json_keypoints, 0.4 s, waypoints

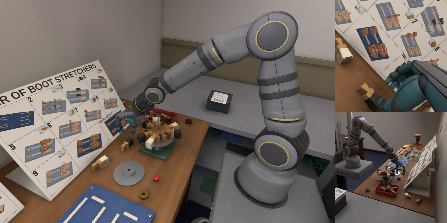R 523 2 67, 0 0 -100, 100 1 0, 29, tips 12 19 104, 20 60 105, 6 60 105. Base. Camera 209 430 486, 30 -80 -53, -92 -38 6
{"arm": {"points": [523.1, 1.9, 187.2, 499.1, 2.0, 67.1, 547.9, 2.7, 67.3], "thumb": [12.4, 18.7, 104.0], "index": [20.3, 60.1, 105.3], "middle": [5.7, 60.0, 105.2]}, "base": [0.0, 0.0, 0.000]}

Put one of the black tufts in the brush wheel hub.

{"arm": {"points": [523.1, 2.3, 149.5, 498.5, 3.3, 29.6, 546.3, 2.0, 29.3], "thumb": [12.5, 19.6, 104.0], "index": [20.3, 58.6, 105.3], "middle": [5.7, 58.5, 105.2]}, "base": [-0.1, 0.0, 0.000]}
